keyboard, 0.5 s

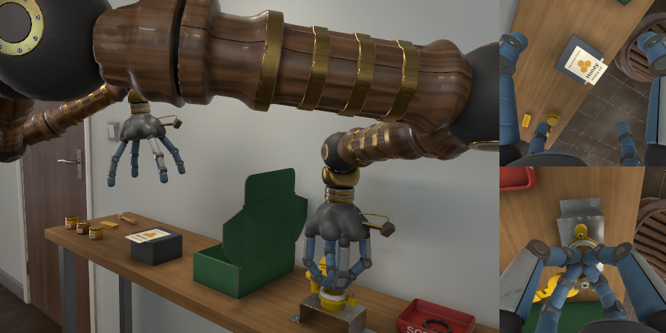R 192 367 813, 1 100 0, -100 1 -2, 10, tips 0 -17 174, 13 0 172, 0 13 172, -14 0 172. L -297 208 1179, 12 99 -2, 59 -9 -80, 195, tips 0 110 179, 110 0 179, 0 -110 179, -110 0 179. Base. Camera 1317, 0 15 99, 100 -3 0

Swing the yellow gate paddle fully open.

R> d4 r42 w60 q9 z43 thumb 0 -17 4 index 22 0 7 middle 0 22 7 ring -21 0 6 L> a1
